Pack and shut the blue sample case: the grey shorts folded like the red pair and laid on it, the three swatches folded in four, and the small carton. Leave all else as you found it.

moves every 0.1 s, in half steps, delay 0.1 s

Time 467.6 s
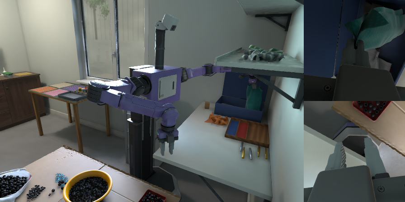C519 R521638441500600500403500474034e441561447 L714595609546580540457559432004e622564637

hold
hold
hold
hold
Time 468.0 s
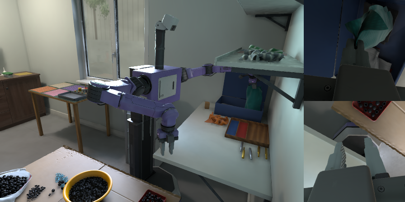C519 R521638441500600500403500474034e441561447 L714595609546580540457559432004e622564637

hold
hold
hold
hold
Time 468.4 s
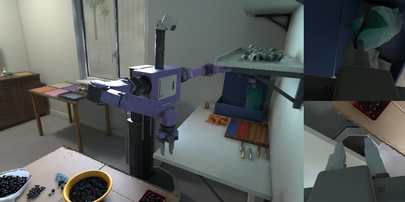C519 R521638441500600500403500474034e441561447 L714595609546580540457559432004e622564637

hold
hold
hold
hold
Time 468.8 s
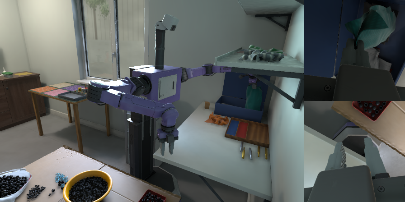C519 R521638441500600500403500474034e441561447 L714595609546580540457559432004e622564637

hold
hold
hold
hold
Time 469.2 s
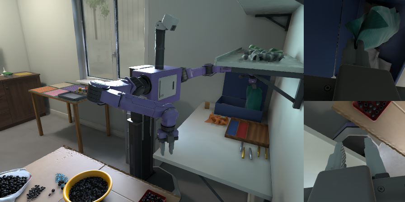C519 R521638441500600500403500474034e441561447 L714595609546580540457559432004e622564637

hold
hold
hold
hold
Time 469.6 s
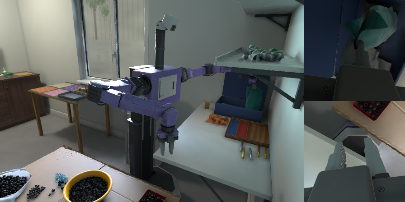C519 R521638441500600500403500474034e441561447 L714595609546580540457559432004e622564637

hold
L502510501499500502500
L503522503497500503500
L505532505495500504500
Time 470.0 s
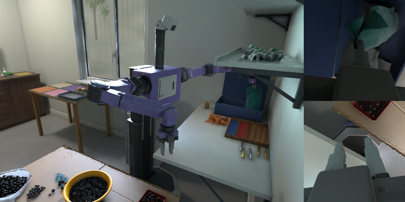C519 R521638441500600500403500474034e441561447 L714596609545580540457558431004e622564637

L507534509
L511530516495500504500
L513528525
L517526531495500504500
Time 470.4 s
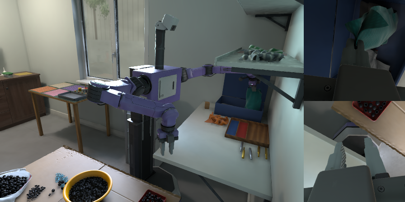C519 R521638441500600500403500474034e441561447 L715602611543582537456555430004e622565637

L520526534494500502500
L522530535494500502500
L523538539494502500500
L524544541494502500500
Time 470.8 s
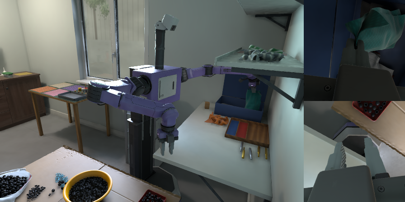C519 R521638441500600500403500474034e441561447 L719607617542584535455552428004e622566638

L524546543494502500500
L524544541494502500500e501516504
L524544541494502500500
L524546543494502500500
